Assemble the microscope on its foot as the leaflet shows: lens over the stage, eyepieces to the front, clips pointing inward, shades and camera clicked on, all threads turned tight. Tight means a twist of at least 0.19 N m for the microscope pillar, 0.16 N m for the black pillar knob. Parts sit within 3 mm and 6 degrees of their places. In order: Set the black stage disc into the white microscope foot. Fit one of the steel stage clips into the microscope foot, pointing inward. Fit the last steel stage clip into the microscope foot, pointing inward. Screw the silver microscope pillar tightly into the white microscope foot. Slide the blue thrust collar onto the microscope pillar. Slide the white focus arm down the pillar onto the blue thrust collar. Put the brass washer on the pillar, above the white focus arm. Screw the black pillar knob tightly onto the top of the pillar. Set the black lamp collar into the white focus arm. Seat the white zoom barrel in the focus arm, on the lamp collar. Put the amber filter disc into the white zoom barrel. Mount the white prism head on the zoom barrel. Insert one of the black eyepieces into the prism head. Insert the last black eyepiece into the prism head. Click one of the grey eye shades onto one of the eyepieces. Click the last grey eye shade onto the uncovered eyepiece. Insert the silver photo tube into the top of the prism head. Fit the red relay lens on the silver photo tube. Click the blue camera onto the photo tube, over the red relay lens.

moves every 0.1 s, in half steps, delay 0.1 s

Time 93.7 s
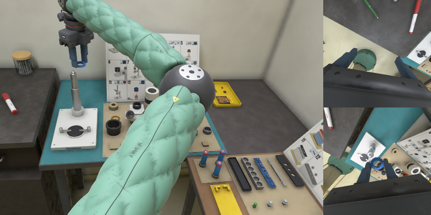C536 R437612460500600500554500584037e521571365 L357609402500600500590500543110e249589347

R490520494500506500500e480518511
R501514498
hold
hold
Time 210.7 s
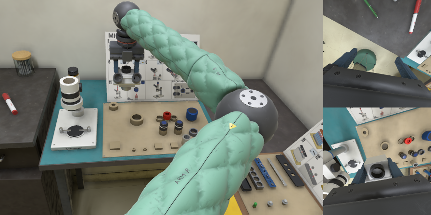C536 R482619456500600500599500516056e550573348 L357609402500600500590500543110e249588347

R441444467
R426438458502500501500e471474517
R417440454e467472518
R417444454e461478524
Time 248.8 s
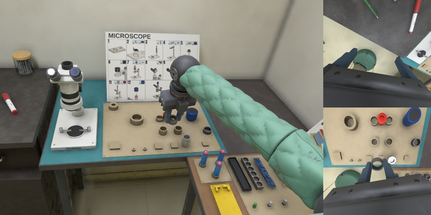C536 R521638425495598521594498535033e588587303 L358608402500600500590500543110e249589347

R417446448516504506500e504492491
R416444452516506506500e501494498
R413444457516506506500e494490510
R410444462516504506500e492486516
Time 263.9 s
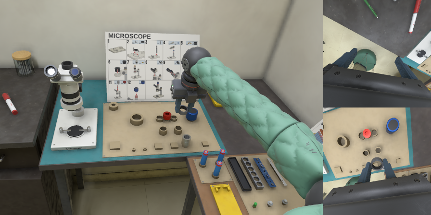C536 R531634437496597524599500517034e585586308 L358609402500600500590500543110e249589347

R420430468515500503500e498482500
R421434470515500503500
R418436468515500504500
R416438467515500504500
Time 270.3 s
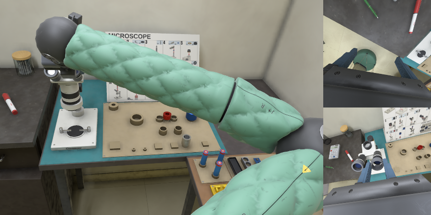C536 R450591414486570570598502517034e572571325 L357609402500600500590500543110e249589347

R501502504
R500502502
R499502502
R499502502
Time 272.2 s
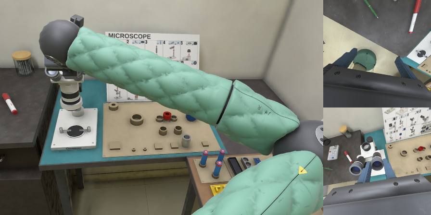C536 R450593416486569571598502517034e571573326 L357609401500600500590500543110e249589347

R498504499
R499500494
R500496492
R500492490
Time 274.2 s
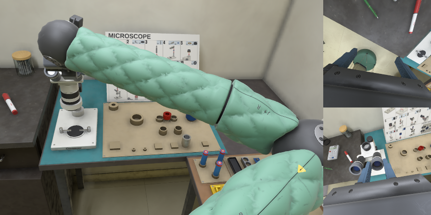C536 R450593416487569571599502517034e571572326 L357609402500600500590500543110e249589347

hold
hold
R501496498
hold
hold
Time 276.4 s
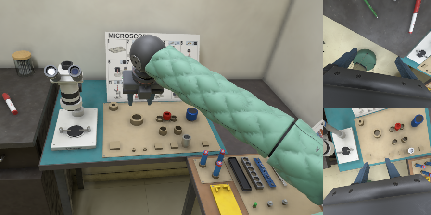C536 R499618416493593537598501517047e587581303 L358609401500600500590500543110e249589347

R577558520480500495500
R577556520481500496500
R577554520481500496500
R579556520480500495500
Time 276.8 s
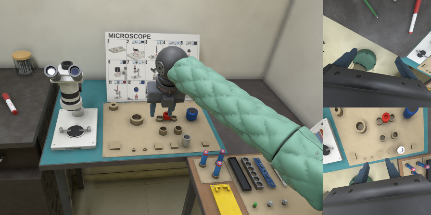C536 R518633422495598520599501517047e588586303 L358609402500600500590500543110e249590347

R577558520480500495500e486512528
R573556519480500495500
R563554515485500496500
R550556510487500497500
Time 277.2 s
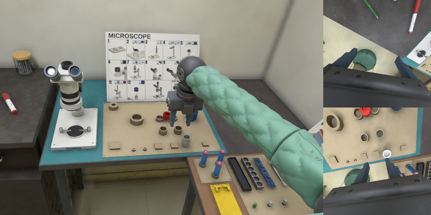C536 R535646426498600505599501517047e586589307 L358608402500600500590500543110e249589347

R528540505493500498500
R506526501
R498510499
hold
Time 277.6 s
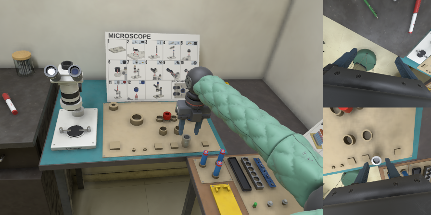C536 R541655428499600500599501517047e585591308 L358609402500600500590500543110e249589347

hold
hold
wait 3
R496496499
hold
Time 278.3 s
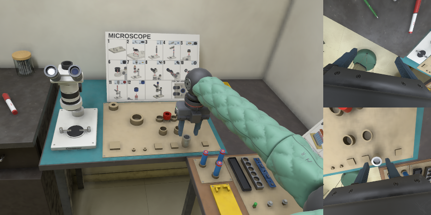C536 R541655428500600500599500517047e585591308 L358609402500600500590500543110e249589347

hold
hold
R497502497
R495510497
R497520497
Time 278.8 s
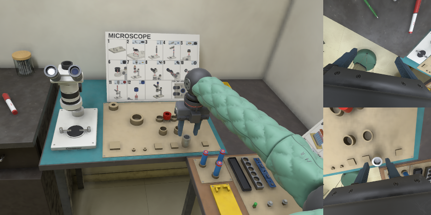C536 R540656428500600500599500517047e585592309 L358609402500600500590500543110e249589347

R498528499e492510516
R498524499e492506516
R498514499
hold
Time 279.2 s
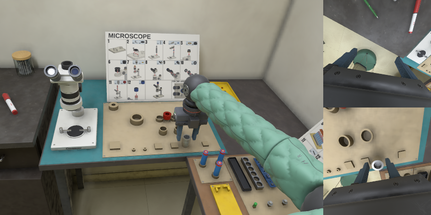C536 R540662428500600500599500517047e585593309 L358609402500600500590500543110e249589347

hold
R498496499500502500460
R498496499500502500460
R498496499500500500460
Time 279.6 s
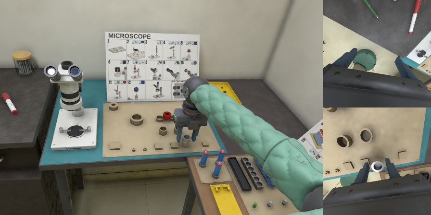C536 R540663428500600500599500516034e585593309 L358609401500600500590500543110e249589347

R500496498500500500490
R500496498500500498490
R498496499500500498490
hold
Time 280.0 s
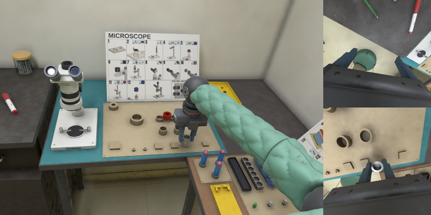C536 R540663428500600500599500516031e585593309 L358609402500600500590500543110e249589347

hold
hold
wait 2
R499484496
R495468497
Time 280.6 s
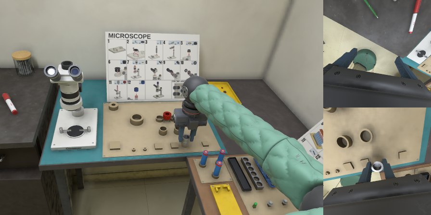C536 R540662428500600500599500516031e585593309 L358609402500600500590500543110e249589347

R479446499
R463432501
R447422503e479476534
R439418503e479472532
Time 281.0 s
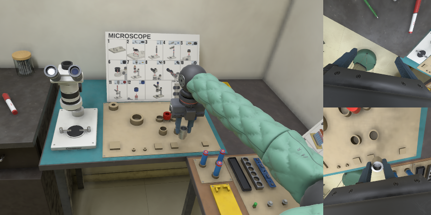C536 R533649428500600500599500516031e583589311 L358608401500600500590500543110e249589347

R433416502e476470535
R433418502500500502500
R433414504
R431414503
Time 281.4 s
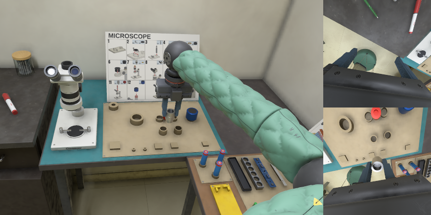C536 R521633429500600500599500516031e581584315 L357609402500600500590500543110e249590347

R433418502
R431418503e463464544
R431420503
R428424501
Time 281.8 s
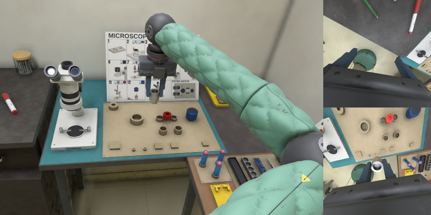C536 R504613430499600500599500516031e573574324 L358608402500600500590500543110e249589347

R422430502502498500500
R420434503
R414438502e447472552
R410444503e442466551
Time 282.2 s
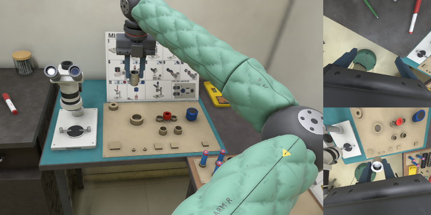C536 R488601431500600501599500517031e567570331 L357609402500600500590500543110e249589347

R410452503
R404454503500500502500
R404464505
R402470505e430480552
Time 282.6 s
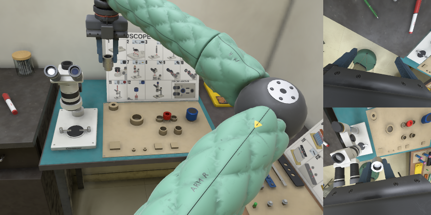C536 R465590433499600501599500517031e552561343 L357609402500600500590500543110e249589347

R404472503e429480548
R402474501502500501500e429484546
R414486502
R427496503
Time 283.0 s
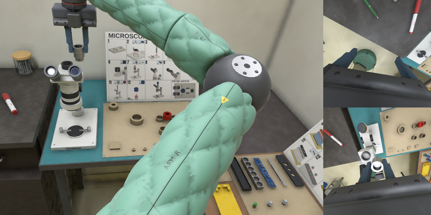C536 R444586434499600502599501517031e538556352 L357609402500600500590500543110e249589347

R457512502
R487520499
R501512496
hold
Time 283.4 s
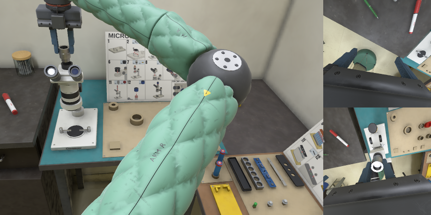C536 R438589435499600502599501517031e535558354 L357609402500600500590500543110e249589347

R501496498
hold
R501498498
hold
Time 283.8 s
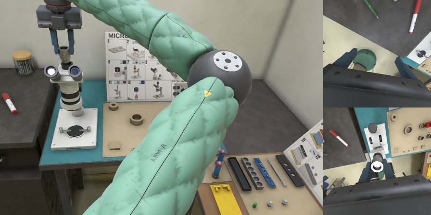C536 R438589435499600502599501517031e535558355 L357609401500600500590500543110e249589347

R505498497
R507498496
hold
hold
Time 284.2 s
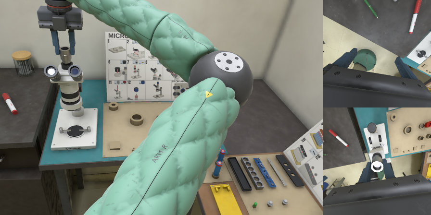C536 R439590435499600502599501517031e536558354 L357609402500600500590500543110e249589347

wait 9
R501496498
hold
hold
hold
hold
hold
R501500498500500502500
R502502500
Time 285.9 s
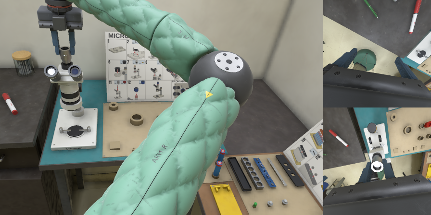C536 R439590435498600502599501517031e536558354 L357609402500600500590500543110e249589347

R502504500
R501504498
R501504498
R501502498
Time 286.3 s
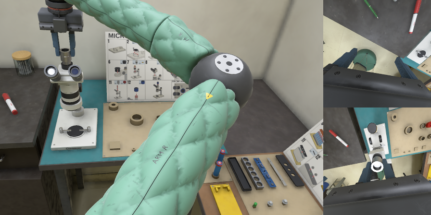C536 R438591435498600502599502517031e536559354 L357609402500600500590500543110e249589347

R501502498
R501502498
hold
hold
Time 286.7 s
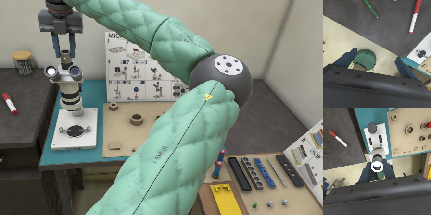C536 R438592435498600502599502517031e536560355 L357609402500600500590500543110e249589347

hold
R503500495499500502500
R501504496
R501506498
R501504498e491504506
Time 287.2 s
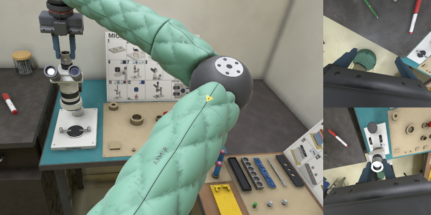C536 R438593435497600501599503517031e536561355 L357609402500600500590500543110e249589347

hold
R501498498
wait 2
R503498497500500500511
hold
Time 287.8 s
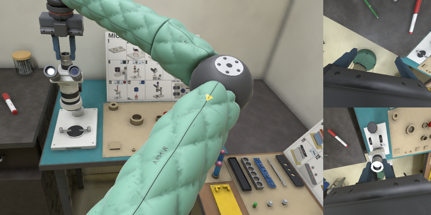C536 R438594435497600501599503517031e536560354 L357609402500600500590500543110e249589347

hold
R501498498
hold
hold
R501484498
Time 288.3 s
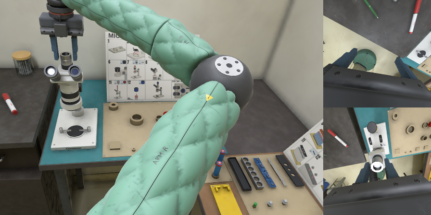C536 R438594435497600501599502517042e536560354 L357609402500600500590500543110e249589347

R505470497
R515450501500496500500
R530438505500488500506
R552456512500478500500
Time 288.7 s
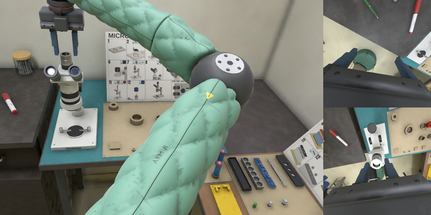C536 R440587436497600501598502519042e536557354 L357609402500600500590500543110e249589347

R575488519500470500500e518510491
R582518523500466500500e525524492
R582534525502464500500e525534494
R580544526501464498500e523538494
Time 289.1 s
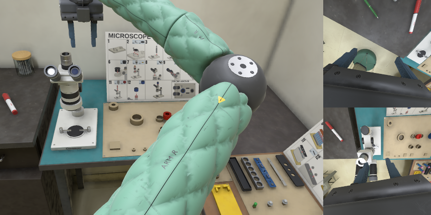C536 R454585440497600501592503538048e541559351 L357609402500600500590500543110e249589347

R580548526500464498500e521540495
R580548524500466500500e521538495
R580552524502466500500
R580556524501466498500
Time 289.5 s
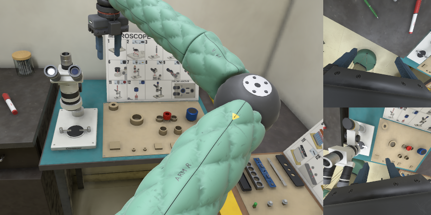C536 R474597447497600500576502565048e551568346 L357609402500600500590500543110e249589347

R578558524501466498500
R576560523502466500500
R576564523502468500500e512536497
R574566523501468498500e506534501
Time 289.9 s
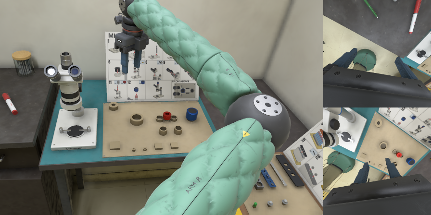C536 R488609452498600500559501580048e555574344 L357609402500600500590500543110e249589347

R569566520500470498500e501534504
R569570520500470498500
R567568523502470500500
R569572522502470500500
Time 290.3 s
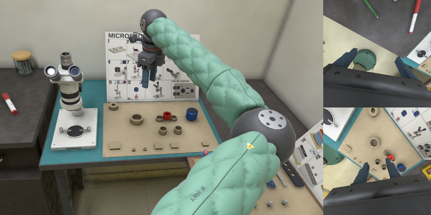C536 R504625457499600499539501592048e558581342 L357609402500600500590500543110e249589347

R567572521501470498500
R558570517501474498500e490536511
R546574513502480500500e487532515
R531570509502486500500
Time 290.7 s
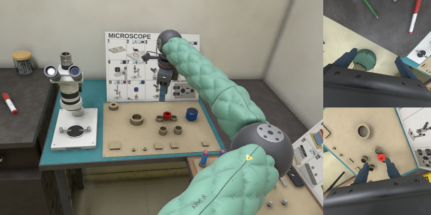C536 R520644462500600500515500599048e560590341 L357609402500600500590500543110e249589347

R517566504502492500500
R511552502500496500500
R504530499
R498512499
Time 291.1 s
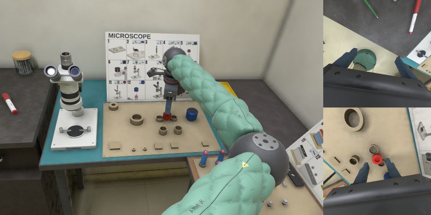C536 R524658464499600500510500600048e560595341 L357609402500600500590500543110e249589347

hold
hold
hold
hold
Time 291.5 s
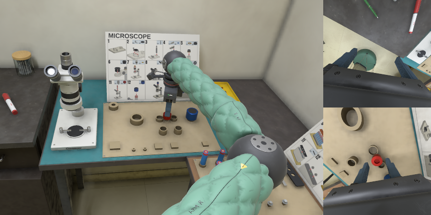C536 R524659464500600500510500600048e560596341 L357609402500600500590500543110e249589347

hold
hold
R497496497
hold
R498496499
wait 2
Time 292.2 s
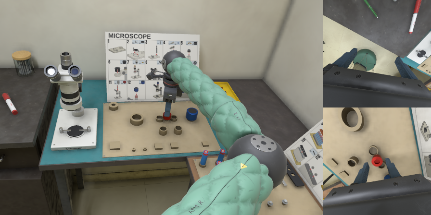C536 R524659464500600500510500600048e560596341 L357609402500600500590500543110e249589347

R500508498
R499520496
R499528496
R500524498
